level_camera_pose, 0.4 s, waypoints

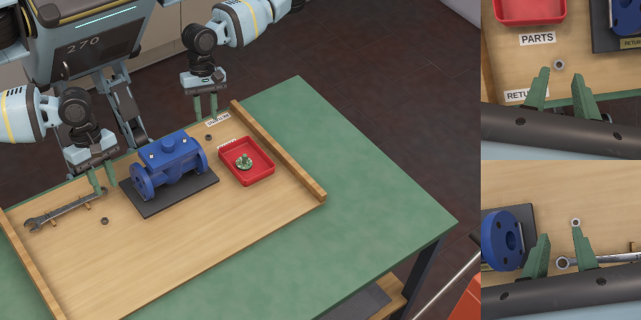R -246 1226 972, 26 92 -30, -76 0 -65, 30. L -20 1260 1245, 11 92 -37, -96 0 -30, 30. Base. Camera 1341, 4 75 66, 100 -5 0
R438806493526592470424500435030 L495815561511592463404500470030 B500500500

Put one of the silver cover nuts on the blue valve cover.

R434815490524592469420500440030
